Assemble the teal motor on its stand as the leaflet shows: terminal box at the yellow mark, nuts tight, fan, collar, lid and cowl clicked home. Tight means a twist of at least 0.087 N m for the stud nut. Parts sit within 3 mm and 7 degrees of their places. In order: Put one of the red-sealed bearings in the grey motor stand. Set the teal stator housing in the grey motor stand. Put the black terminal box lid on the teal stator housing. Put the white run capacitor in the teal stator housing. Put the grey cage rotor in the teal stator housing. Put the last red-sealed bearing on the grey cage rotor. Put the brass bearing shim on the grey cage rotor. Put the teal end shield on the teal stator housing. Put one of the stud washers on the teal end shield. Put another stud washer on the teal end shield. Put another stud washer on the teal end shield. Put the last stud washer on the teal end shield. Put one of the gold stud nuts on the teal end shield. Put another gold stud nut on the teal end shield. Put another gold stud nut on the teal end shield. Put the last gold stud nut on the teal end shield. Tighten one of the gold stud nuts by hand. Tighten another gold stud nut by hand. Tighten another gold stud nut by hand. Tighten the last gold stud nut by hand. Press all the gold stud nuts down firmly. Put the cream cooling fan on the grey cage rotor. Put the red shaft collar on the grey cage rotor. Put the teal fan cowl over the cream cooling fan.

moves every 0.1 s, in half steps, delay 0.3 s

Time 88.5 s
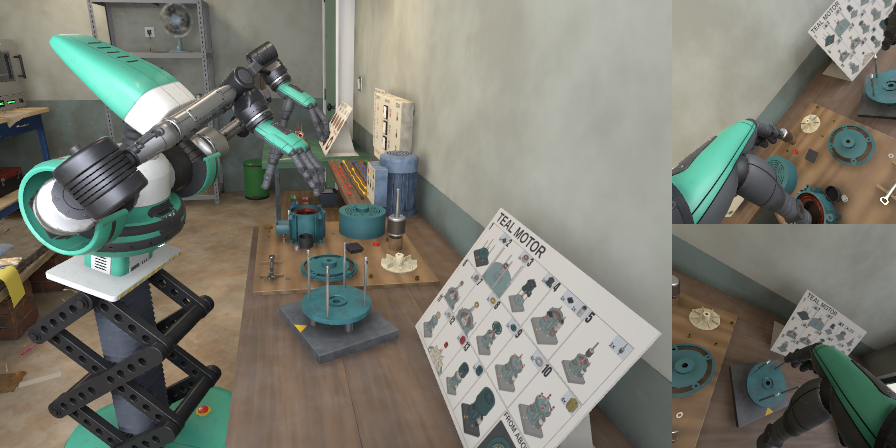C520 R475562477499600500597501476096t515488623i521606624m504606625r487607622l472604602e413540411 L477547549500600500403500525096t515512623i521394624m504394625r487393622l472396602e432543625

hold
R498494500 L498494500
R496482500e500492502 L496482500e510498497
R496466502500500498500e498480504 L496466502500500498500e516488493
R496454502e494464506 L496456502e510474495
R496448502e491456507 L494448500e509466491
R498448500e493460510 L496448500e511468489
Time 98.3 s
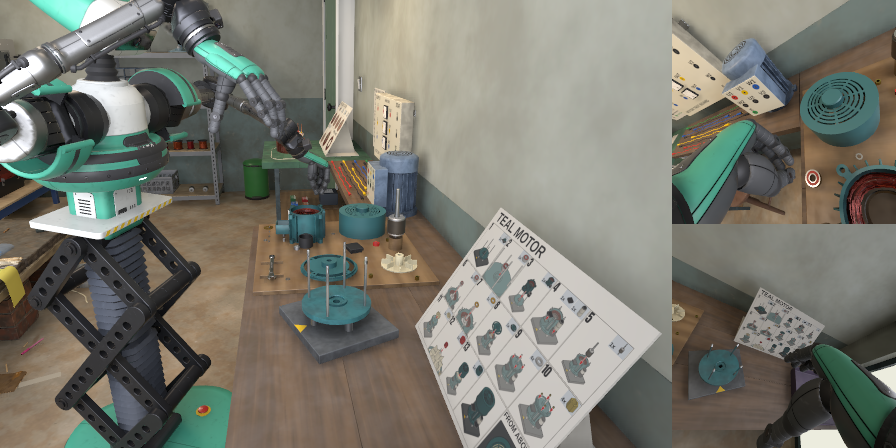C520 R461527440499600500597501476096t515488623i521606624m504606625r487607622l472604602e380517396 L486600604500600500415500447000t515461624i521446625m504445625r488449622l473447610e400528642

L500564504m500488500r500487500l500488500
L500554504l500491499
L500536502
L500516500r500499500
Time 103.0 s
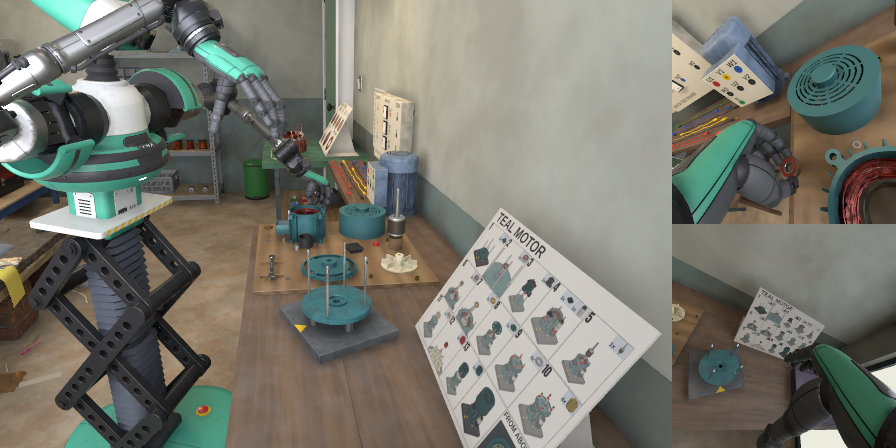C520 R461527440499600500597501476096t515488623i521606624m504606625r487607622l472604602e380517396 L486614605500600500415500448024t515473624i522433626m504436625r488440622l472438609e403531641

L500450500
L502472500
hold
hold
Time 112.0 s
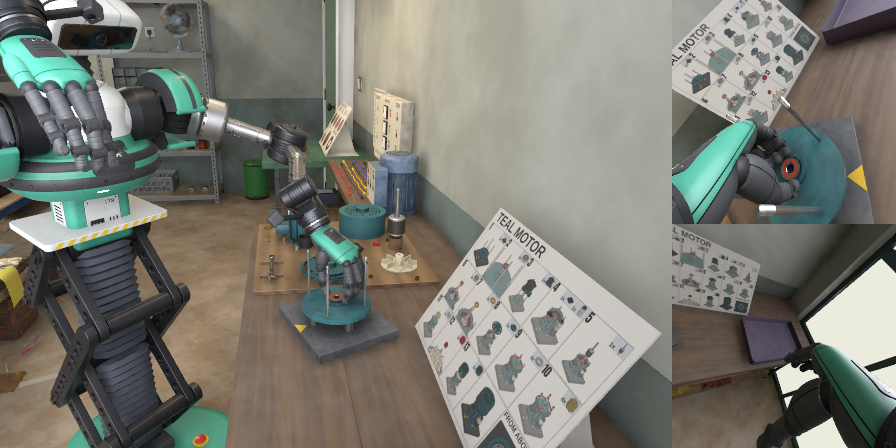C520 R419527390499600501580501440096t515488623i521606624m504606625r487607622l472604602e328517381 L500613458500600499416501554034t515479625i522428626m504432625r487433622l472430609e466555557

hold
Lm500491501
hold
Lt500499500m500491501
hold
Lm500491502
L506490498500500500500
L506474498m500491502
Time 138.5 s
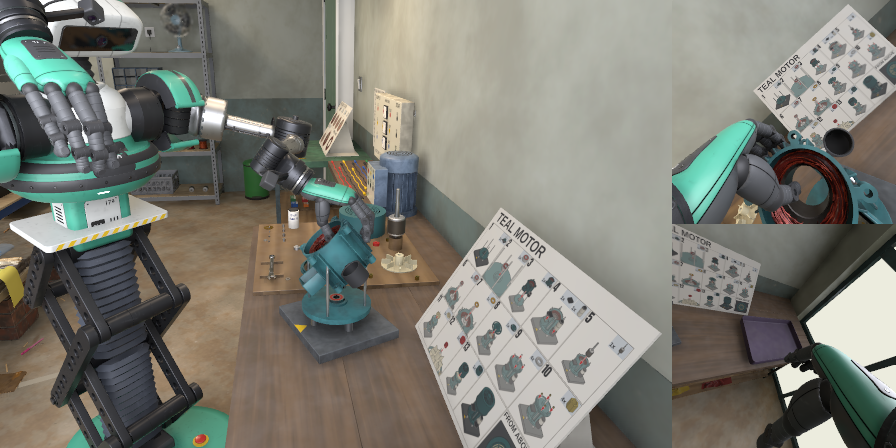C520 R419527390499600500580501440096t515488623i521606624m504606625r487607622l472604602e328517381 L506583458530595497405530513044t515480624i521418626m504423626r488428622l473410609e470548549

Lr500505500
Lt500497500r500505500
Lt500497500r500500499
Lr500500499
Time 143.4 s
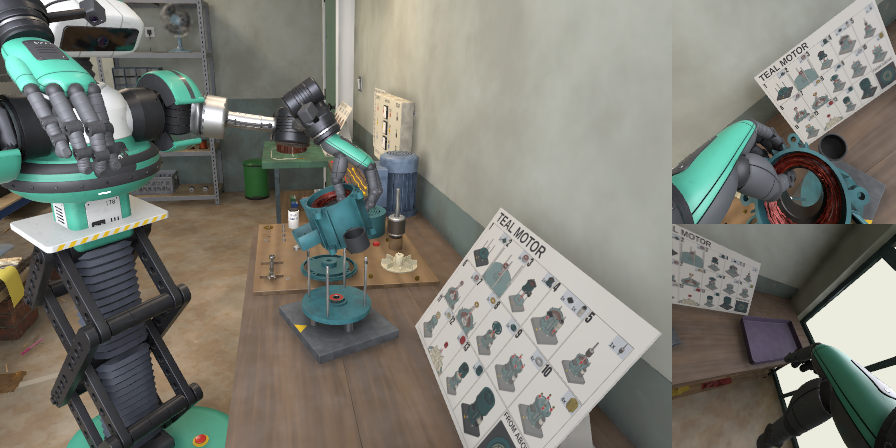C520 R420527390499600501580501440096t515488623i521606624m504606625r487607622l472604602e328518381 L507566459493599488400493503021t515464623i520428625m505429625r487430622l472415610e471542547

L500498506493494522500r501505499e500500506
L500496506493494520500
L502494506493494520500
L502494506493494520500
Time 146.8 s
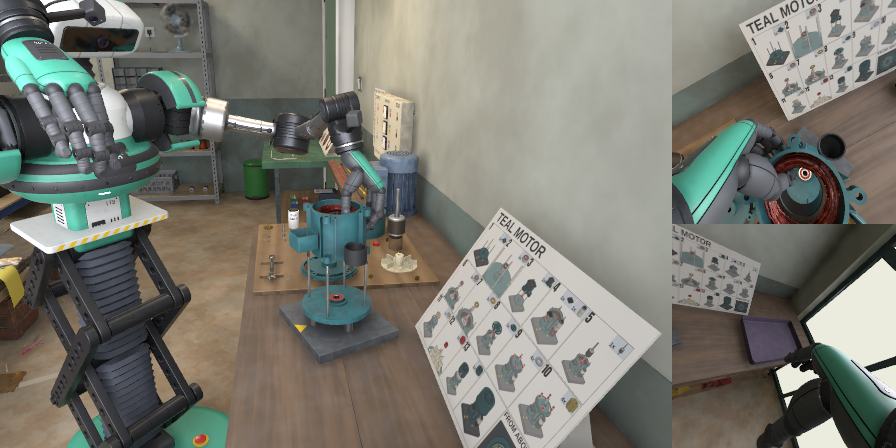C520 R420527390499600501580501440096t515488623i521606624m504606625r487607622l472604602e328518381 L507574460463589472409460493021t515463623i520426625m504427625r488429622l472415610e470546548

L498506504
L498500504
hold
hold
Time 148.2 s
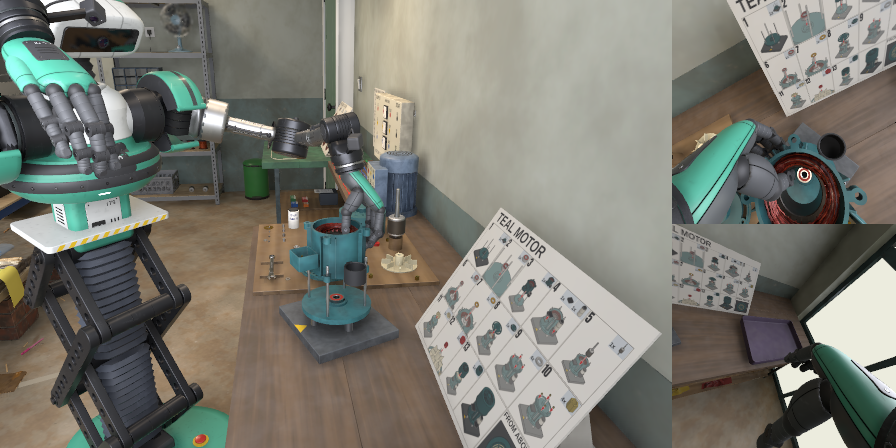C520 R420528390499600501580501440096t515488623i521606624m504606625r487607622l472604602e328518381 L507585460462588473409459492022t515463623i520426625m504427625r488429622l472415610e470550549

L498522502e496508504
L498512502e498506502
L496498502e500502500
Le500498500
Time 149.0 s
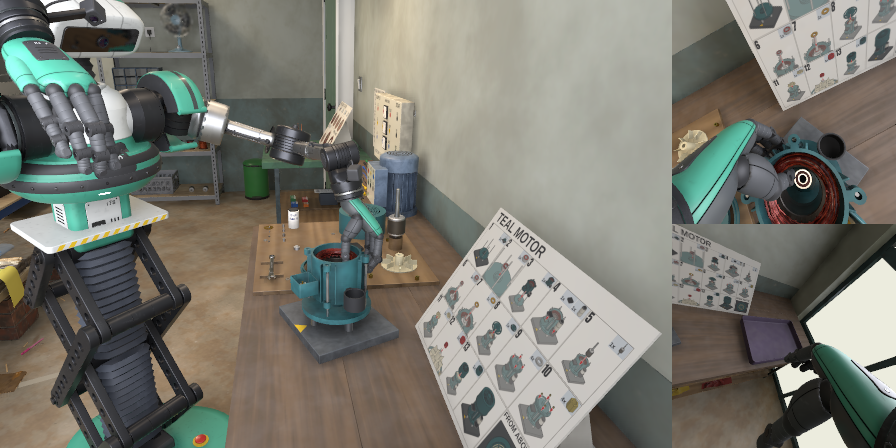C520 R420527390499600501580501440096t515488623i521606624m504606625r487607622l472604602e328518381 L507598460462588472409459493022t515462623i520426625m504426625r488429622l472415610e468554551

L498506502
L496510502
L496510502
L498510502
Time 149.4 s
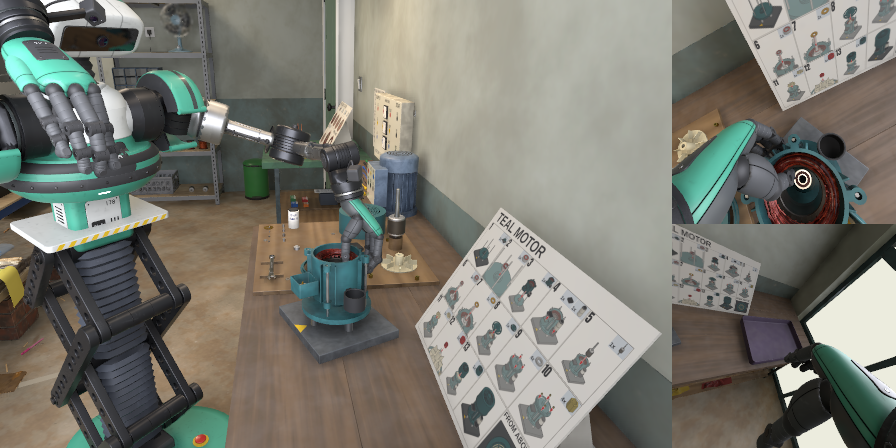C520 R420527390499600501580501440096t515488623i521606624m504606625r487607622l472604602e328517381 L507599460462588472409459493022t515462623i520426625m504426625r488429622l472415610e468554550

L498510502
L496502504
L496502504
hold
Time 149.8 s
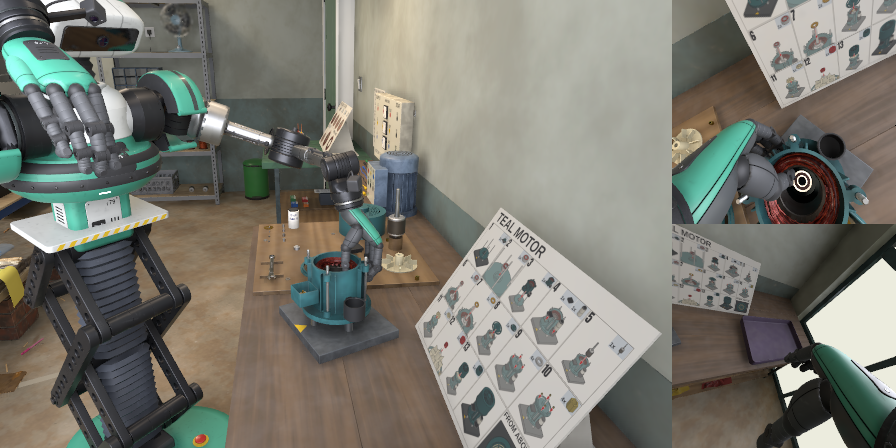C520 R420527390499600501580501440096t515488623i521606624m504606625r487607622l472604602e328517381 L507603460462588472409459493022t515463623i520426625m504426625r488429622l472415610e467556550

hold
L494512502500500500500t503473486i500515497m500510497r500505499
Lt501490496i500505499m500504499r500502500
Lt500501500i500499500m500499500r500499500
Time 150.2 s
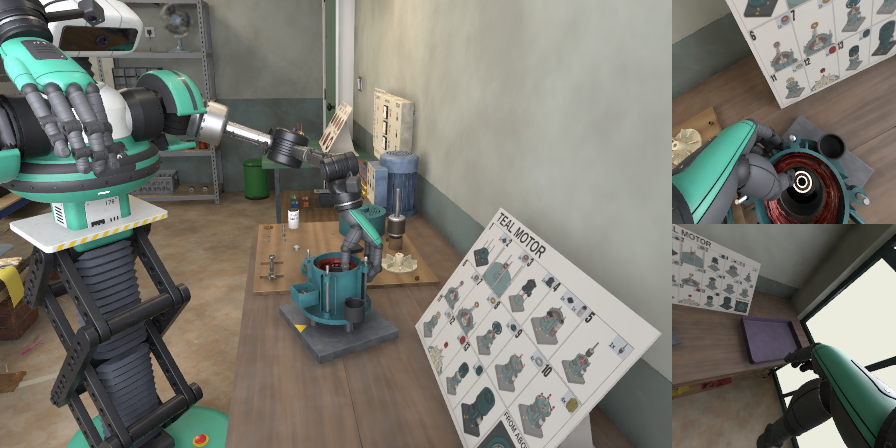C520 R420527390499600501580501440096t515488623i521606624m504606625r487607622l472604602e328517381 L507603460463588472409459493021t516463623i520426625m504427625r488429622l472415610e467556551

L496510502502500506500i500499500m500498500r500498500l500498500
L496510502t500502500i500498500m500497500r500497500l501500500
Lt500502500i500497500m500497501r500497500l501499500
Lt500508500i500494500m500494500r500494500l500497499
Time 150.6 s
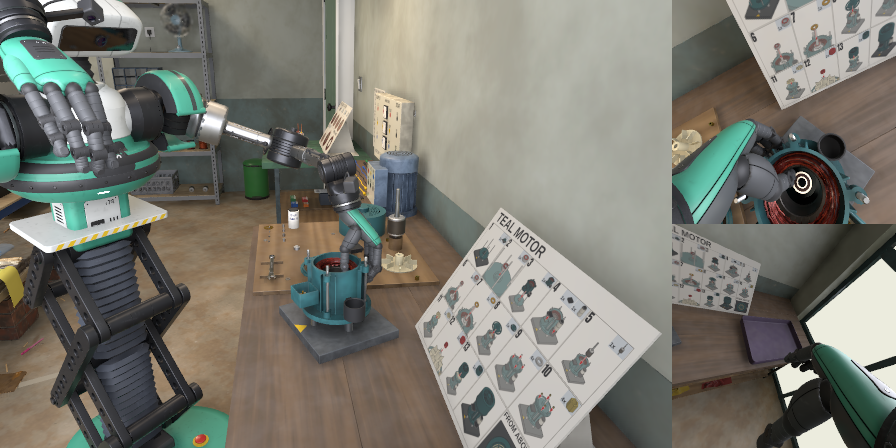C520 R419527390499600500580501440096t515488623i521606624m504606625r487607622l472604602e328518381 L507604460464589472408461493023t516464623i520426625m504427625r489429622l472415610e467556551

Lt500520501i501487501m500487501r499490500l500491497
Lt500521501i501484500m499484500r499490500l500491497
Li502485500m499485500r499494500l500494498
Li501497500m500495500r500499500l500499500
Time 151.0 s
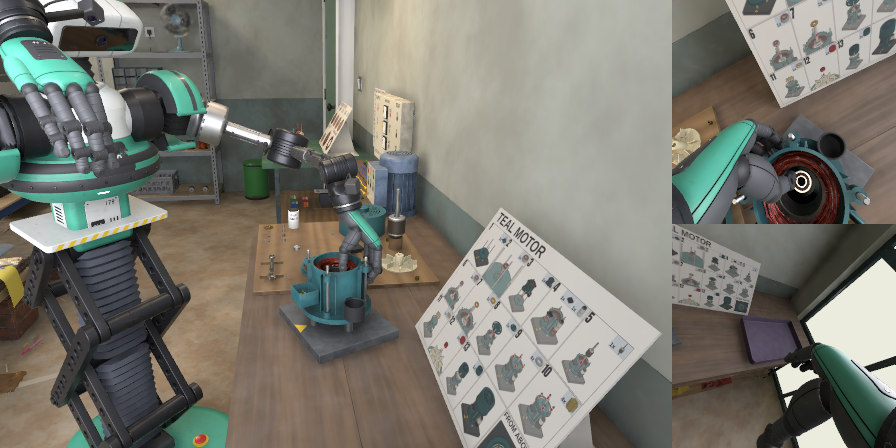C520 R419527390499600501580501440096t515488623i521606624m504606625r487607622l472604602e328518381 L507604460463589472409459493030t516467623i520422625m504423625r489425622l473414610e467557551

Li500505500m500504500r500501500l499500500
Li500508500m500508500
Lt499501500i500507500m500508500l500501501
Li500505500m500506500l500503501
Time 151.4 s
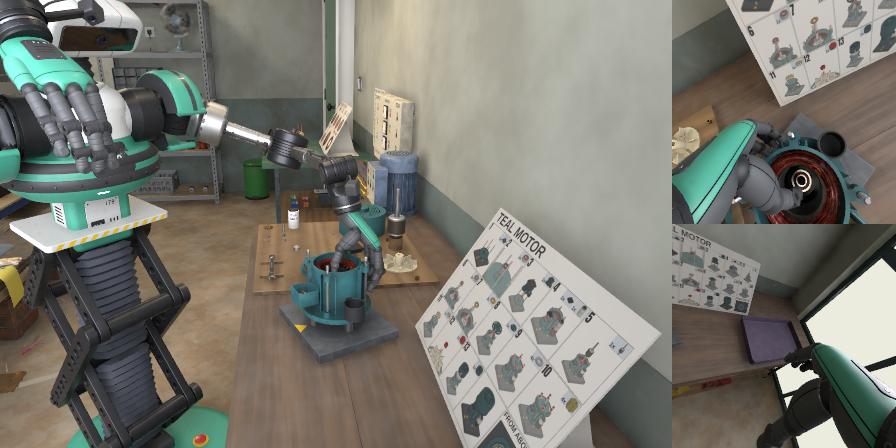C520 R419527390499600501580501440096t515488623i521606624m504606625r487607622l472604602e328518381 L506605460462588472409459492067t516487624i521405625m504406625r488416622l473405607e467557551

Li500505500l501504502
L500498500l500504501
L500488500l500502500
L500474500l500503500
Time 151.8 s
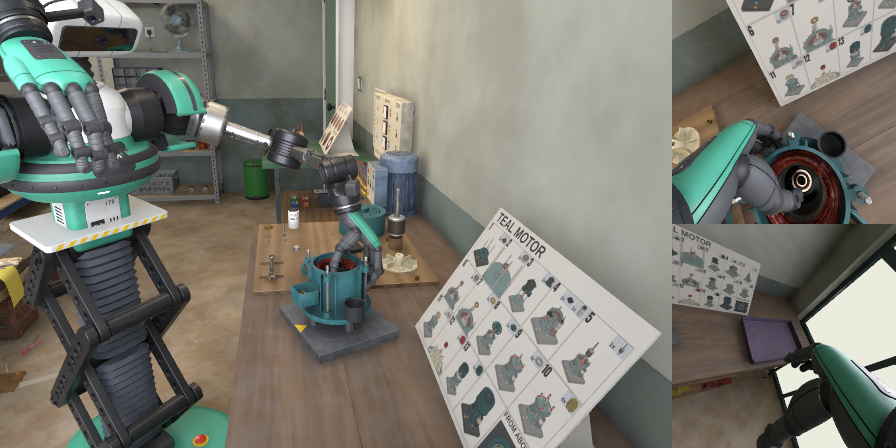C520 R419527390499600501580501440096t515488623i521606624m504606625r487607622l472604602e328517381 L506605460462588472409459492058t515488624i521415625m504416625r488417622l472407608e467557551

L500458500l500504500
L500450500
L500454500
L500466500e506482500
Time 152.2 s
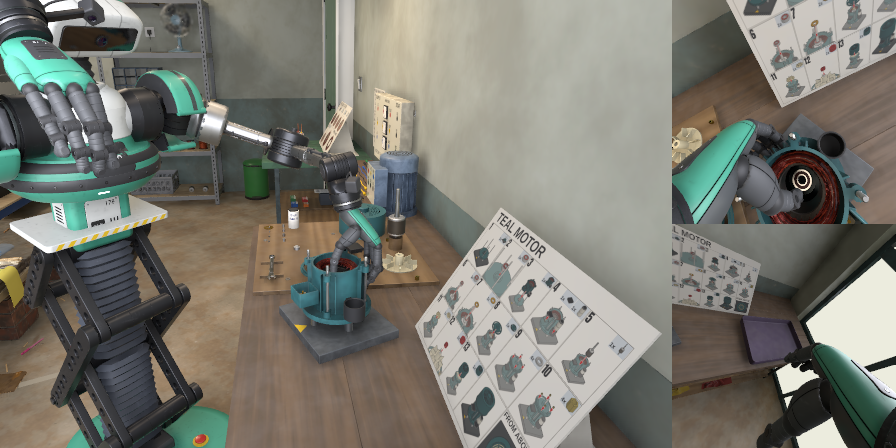C520 R419527390499600501580501440096t515488623i521606624m504606625r487607622l472604602e328518381 L507603460462588472409459492057t515489624i521418625m504417625r488417622l473412609e467556551

L500482500
hold
hold
hold
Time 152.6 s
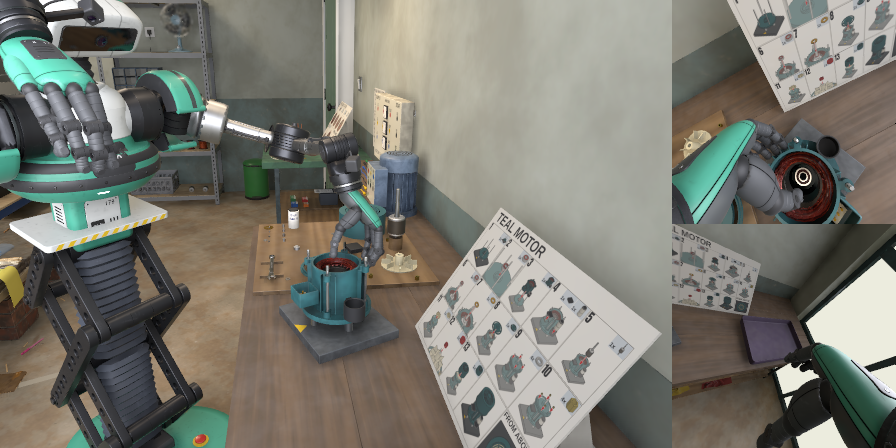C520 R419527390499600501580501440096t515488623i521606624m504606625r487607622l472604602e328518381 L507593460462588472409459492056t515489624i521418625m504417625r488417622l473415609e468552550

hold
L500500498
L502502498
L502502498
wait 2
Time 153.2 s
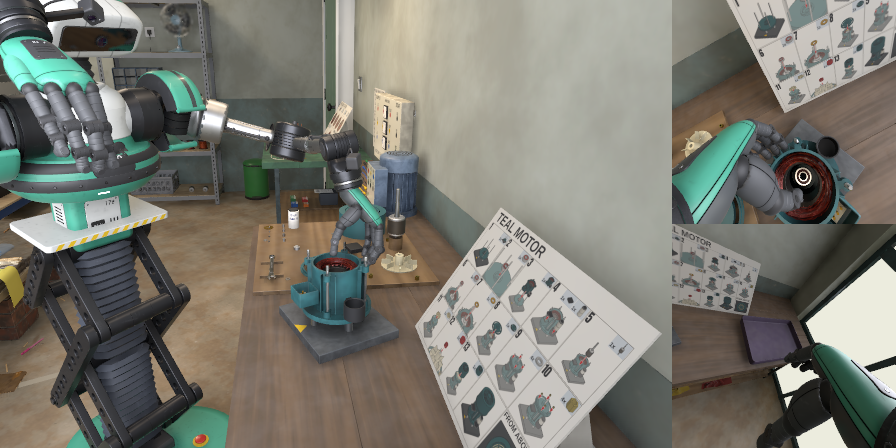C520 R419527390499600500580501440096t515488623i521606624m504606625r487607622l472604602e328518381 L507593460462588472409459492056t515489624i521418625m504417625r488417622l473415609e469552550

hold
Lt500501500i500498501
Lt500506501i501492502m500496501r500508498l500502500
Lt500515501i501486501m501488501r500525487l502519498
Lt500520499i502481498m502481500r502541465l506542482
Lt501517498i502487498m502481499r502534452l507543460
Li501490498l506525455
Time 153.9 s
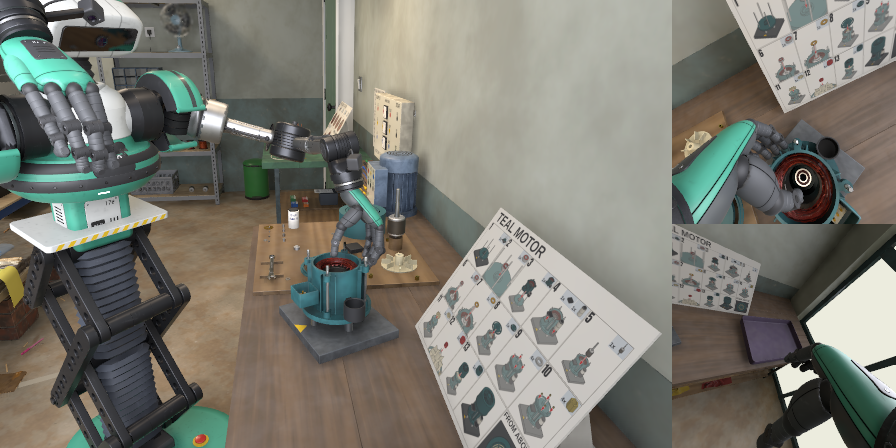C520 R419527390499600500580501440096t515488623i521606624m504606625r487607622l472604602e328518381 L507593460462588472409459492060t515490624i521415626m504417625r488418622l473416609e469552550

Ll502504471
Ll499498489
Li500503501m500501500r500499494l500499495
L502492504500502500500t500495501i500509501m500506500
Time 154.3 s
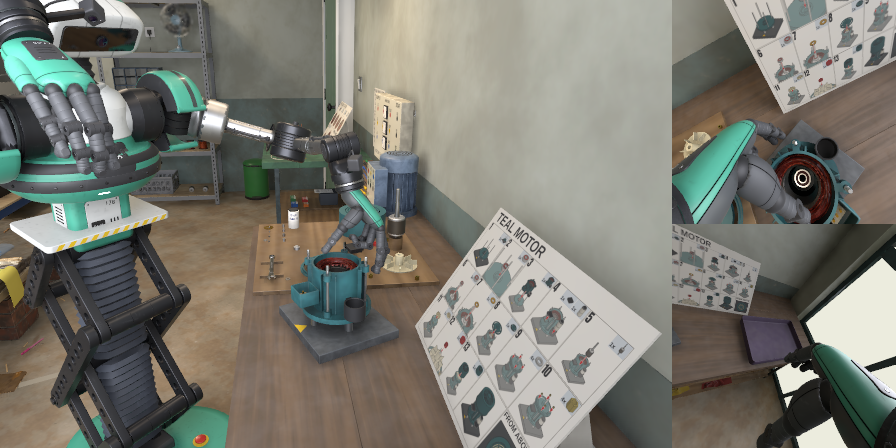C520 R420527390499600501580501440096t515488623i521606624m504606625r487607622l472604602e328518381 L507593460462588472409459493096t515511623i524396625m506396625r490460575l480462573e469552550

L501476512502506498500t500489501i500511501m500512500
L500474532504516494500t500489501i500512500m500512500r500500499
L502486554507526492500t500488500i500511500m500512500
L503502568507532490500t499489500i500512500m500512500
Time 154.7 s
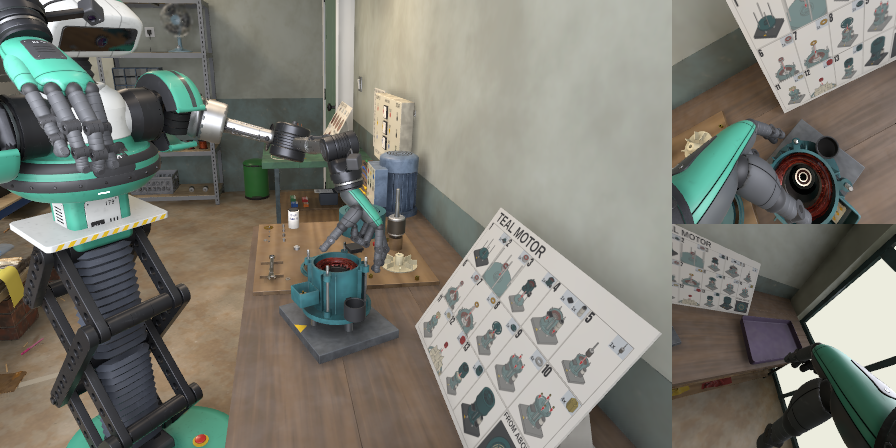C520 R419527390499600501580501440096t515488623i521606624m504606625r487607622l472604602e328518381 L507593460462588473409459493096t515511623i523398625m506396625r490460567l479460560e469552550

L503514572507534490500t500489500i500505500m500506500
L505520574509534489500t500494500i500504500m500505500
L505524574509534489500t500499500i501500500m501500500
L503524574507534488500t500493500i500505500m500505500r500500499l500500499
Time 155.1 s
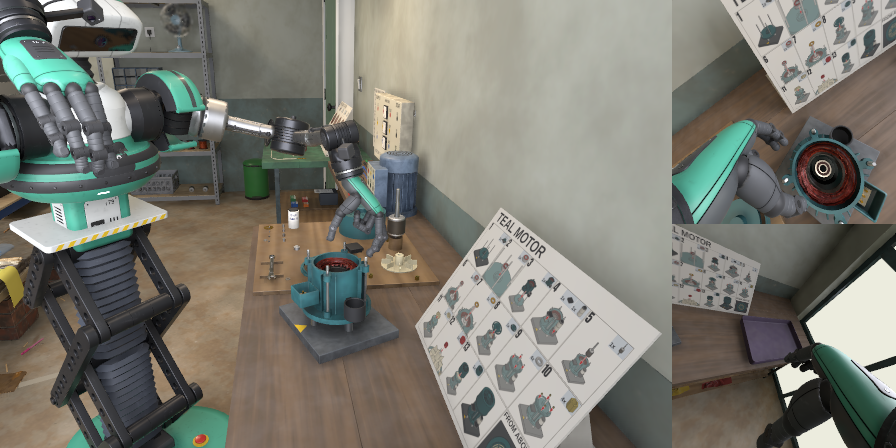C520 R419527390499600501580501440096t515488623i521606624m504606625r487607622l472604602e328518381 L508590471464592483407464507069t515496624i523413625m506411625r490460566l479461559e468549559

L501524574505534488500t500498500i500502500m500502500r501500500l500501500
L503524574503534488500t500492500i500504500m500504500r500500499
L503526576503534488500t500502500i500499500m501500500r500500501l500500501
L503526576503534486500m501500500
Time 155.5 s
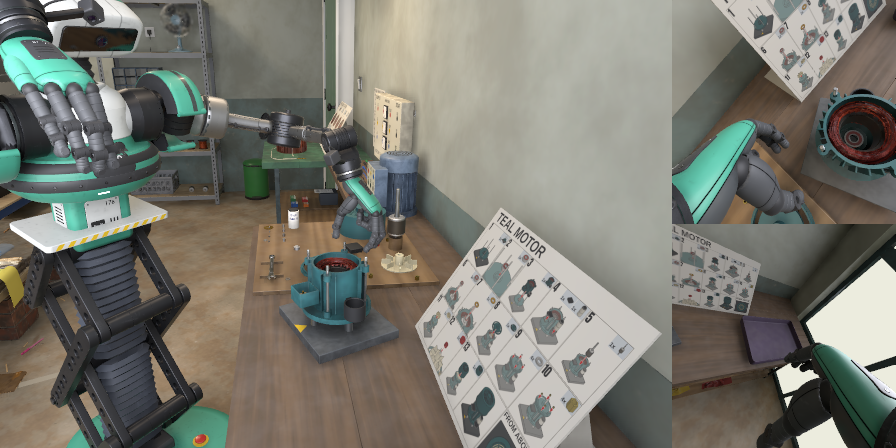C520 R419527390499600501580501440096t515488623i521606624m504606625r487607622l472604602e328518381 L509595488469595497409471530059t515490625i524417625m506416625r490460566l479461559e463547574

L501526576503532486500m500499500
L501524576501532486500
L503524576501532486500
L503526576499532486500
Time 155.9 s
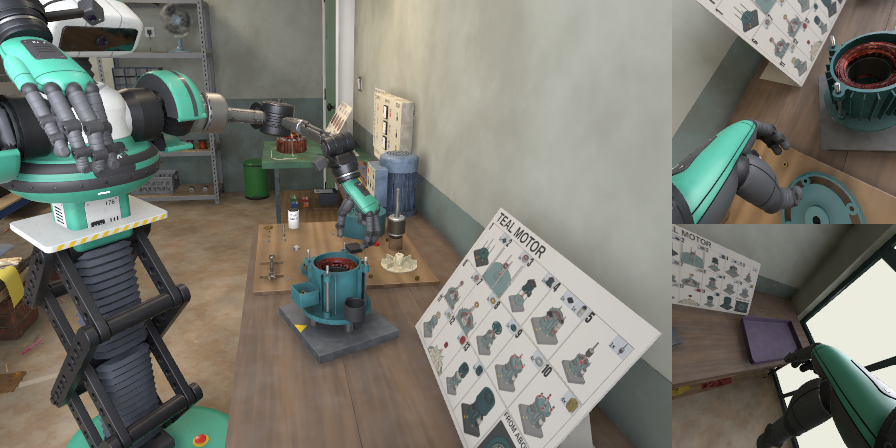C520 R419527390499600501580501440096t515488623i521606624m504606625r487607622l472604602e328518381 L510601505480598507417479552054t515487625i524418625m507418625r490460566l478461560e455540587

L503528578499534488500
L503526578499532488500
L503526578497532486500
L503526578495532486500
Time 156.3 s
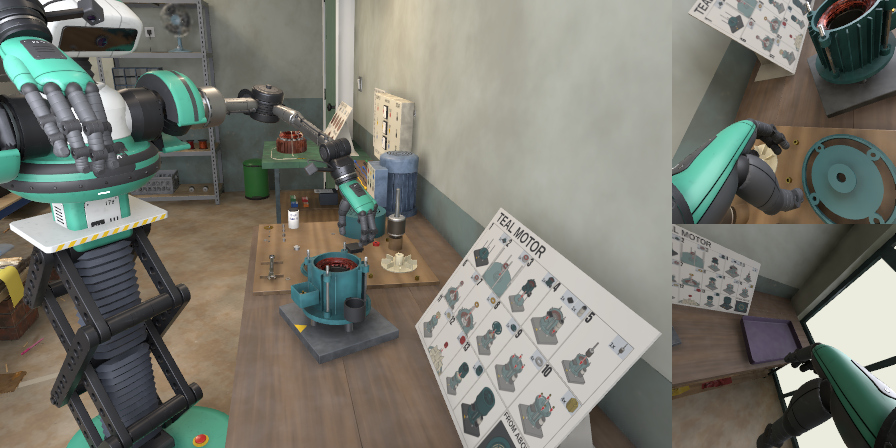C520 R419527390499600501580501440096t515488623i521606624m504606625r487607622l472604602e328518381 L511606522493599511431487571056t515489625i524418625m506418625r490460566l478461560e447531597

L503524576497530486500
L504520562497524488500
L503516546497518492500
L502508526498512496500
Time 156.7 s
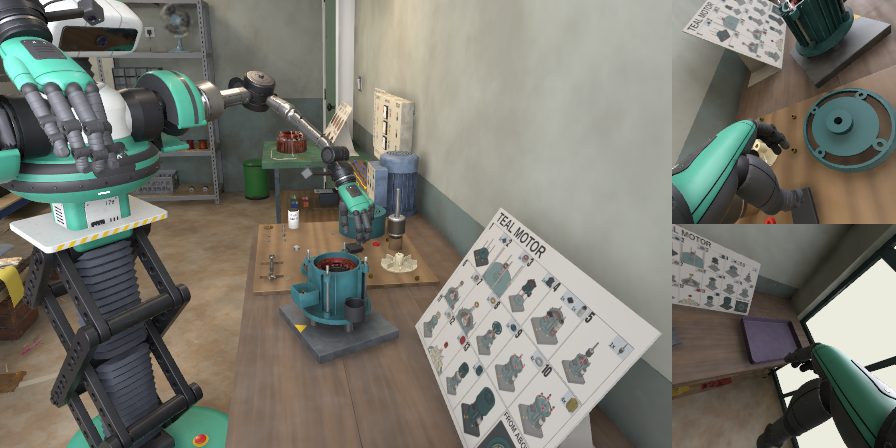C520 R419527390499600501580501440096t515488623i521606624m504606625r487607622l472604602e328518381 L512612539506599509450495586056t515489625i524418625m506418625r490460566l478461560e440523601

L499502510
L498500502500502500500
hold
hold
